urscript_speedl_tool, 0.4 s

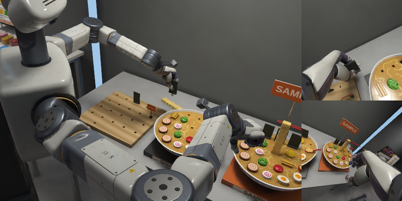R 308 577 614, 18 98 10, 85 -21 49, 35, tips 15 22 125, 24 71 125, 7 71 125, -10 40 66, -22 39 60. L 133 690 1136, 24 97 -10, -53 4 -85, 0, tips 15 -41 123, 24 -56 125, 5 -55 124, -10 -43 56, -22 -42 51. Base. Camera 888, 2 56 83, 100 -3 0

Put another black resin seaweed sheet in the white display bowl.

speedl(in_tool([0.000, 0.000, 0.000, 0.00, 0.00, 0.00]), a=5) # right
rq_move(162) # right
set_thumb([0.000, 0.000, 0.000]) # right
set_index([0.000, 0.000, 0.000]) # right
set_middle([0.000, 0.000, 0.000]) # right
set_ring([0.000, 0.000, 0.000]) # right
set_little([0.000, 0.000, 0.000]) # right
speedl(in_tool([0.213, 0.022, 0.089, 0.02, 0.00, 0.00]), a=5) # left
rq_move(255) # left
set_thumb([0.000, 0.000, 0.000]) # left
set_index([0.000, 0.000, 0.000]) # left
set_middle([0.000, 0.000, 0.000]) # left
set_ring([0.000, 0.000, 0.000]) # left
set_little([0.000, 0.000, 0.000]) # left
set_base([0.000, 0.000, 0.000])
